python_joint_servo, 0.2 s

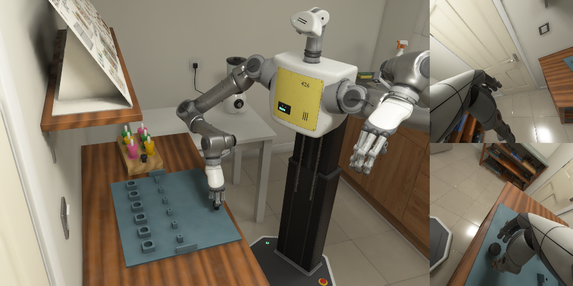R joints 33 44 -64 128 39 -74 24, 449 -100 935, -13 -20 -97, 53 81 -24, 46, tips 13 20 134, 26 82 135, 6 82 135, -11 43 71. L joints 29 93 12 117 91 -93 36, 510 484 1426, 0 0 -100, -100 0 0, 104, tips 9 10 133, 25 -112 135, 7 -113 135, -11 -113 131. Torso joints 879. Base. Camera 1328 794 1901, -60 -63 -49, -73 68 2
right.servo_j([0.575, 0.772, -1.109, 2.235, 0.682, -1.298, 0.417])
right.gripper.move(0.046)
right.move_thumb(0.013, 0.020, 0.134)
right.move_index(0.026, 0.082, 0.135)
right.move_middle(0.006, 0.082, 0.135)
right.move_ring(-0.011, 0.043, 0.071)
left.servo_j([0.508, 1.622, 0.215, 2.049, 1.592, -1.627, 0.624])
left.gripper.move(0.104)
left.move_thumb(0.009, 0.010, 0.133)
left.move_index(0.025, -0.112, 0.135)
left.move_middle(0.007, -0.113, 0.135)
left.move_ring(-0.011, -0.113, 0.131)
torso.move(0.879)
base.move(0.000, 0.000, 0.000)

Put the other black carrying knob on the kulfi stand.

right.servo_j([0.572, 0.770, -1.112, 2.226, 0.678, -1.291, 0.413])
right.move_thumb(0.013, 0.019, 0.134)
